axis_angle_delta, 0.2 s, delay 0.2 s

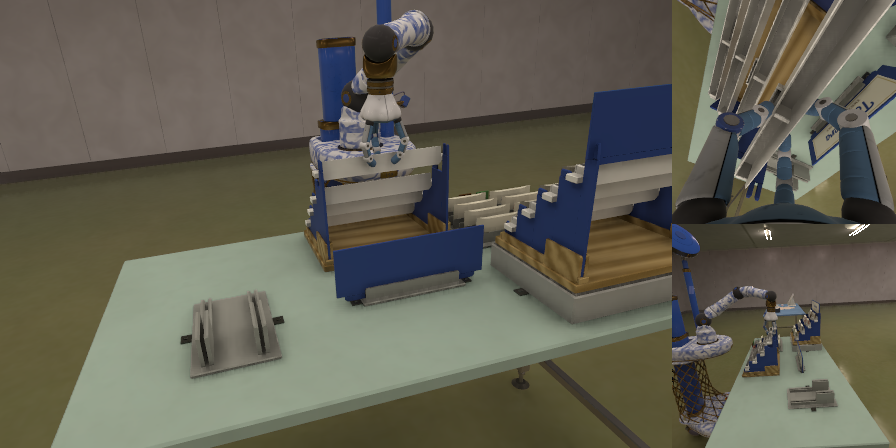R 567 -120 243, -8 1 -100, 100 -2 -8, 40, tips 0 -21 151, 27 16 147, -26 16 147. Base. Camera 1552 -500 492, -90 24 -36, 28 96 -7

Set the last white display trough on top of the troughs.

position: 0.4 -0.1 -1.9; rotation: 0.09 0.99 -0.07 0.4; gripper: 2.5; thumb: 0.0 1.8 -0.7; index: -0.4 -1.2 -0.3; middle: 0.5 -1.3 -0.4
base: 0.0 0.0 0.0
